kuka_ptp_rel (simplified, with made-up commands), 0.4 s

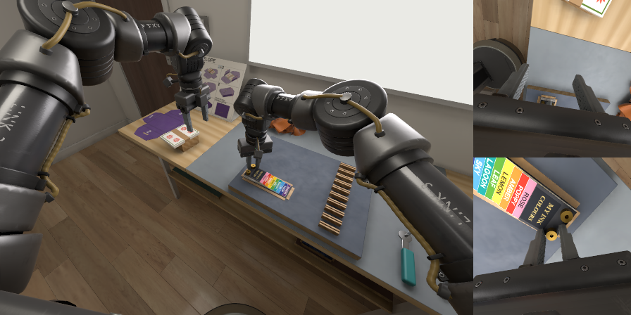R joints 100 -15 -119 48 -72 28 132, 609 23 860, 0 0 -100, -39 92 0, 23. L joints 117 11 -129 58 -76 40 19, 654 232 999, 0 0 -100, 91 -42 0, 71. Torso joints 651. Base. Camera 131 13 1352, 72 11 -69, 15 -99 0

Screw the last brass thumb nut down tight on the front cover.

R: PTP_REL {A1 3.81, A2 -0.54, A3 -8.86, A4 5.23, A5 10.12, A6 6.58, A7 -38.74}
L: PTP_REL {A1 0.18, A2 -0.12, A3 -0.14, A4 -0.21, A5 -0.15, A6 0.29, A7 -0.20}
SET_torso({t1 -2.1})
